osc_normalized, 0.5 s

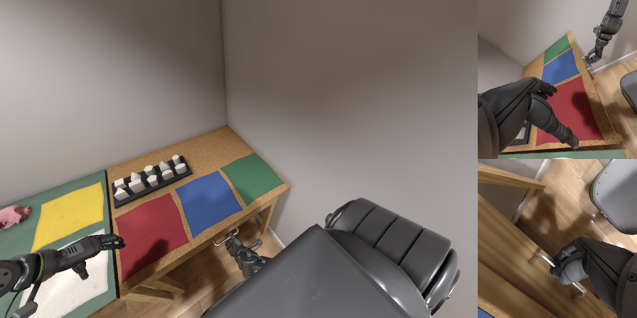R 354 -156 703, 99 1 -14, -14 -2 -99, 0, tips 13 34 103, 18 45 104, 3 44 105, -10 47 102, -24 46 92. L 422 222 962, 0 0 -100, -34 94 0, 81, tips 13 10 103, 18 -89 104, 3 -90 105, -11 -90 102, -24 -88 86. Base. Camera 120 -43 1496, 58 -38 -72, -55 -84 0

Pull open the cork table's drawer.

[-0.316, 0.002, -0.001, 0.000, 0.000, 0.000, 1.00, 0.000, 0.000, 0.000, 0.000, 0.000, 0.000, 0.000, 0.000, 0.000, 0.000, 0.000, 0.000, 0.000, 0.000, 0.000, 0.000, 0.000, 0.000, 0.000, 0.000, 0.000, -1.00, 0.000, 0.000, 0.000, 0.000, 0.000, 0.000, 0.000, 0.000, 0.000, 0.000, 0.000, 0.000, 0.000, 0.000, 0.000, 0.000, 0.000, 0.000]
